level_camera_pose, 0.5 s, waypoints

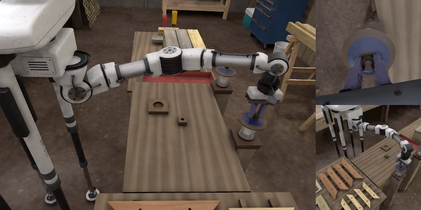R 410 556 647, 0 100 0, -100 0 -2, 21. Base. Camera 720, 3 63 78, 100 -5 0
R602639412500600500400500498021 B500500500

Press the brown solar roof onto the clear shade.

R602637412500600499400500498040
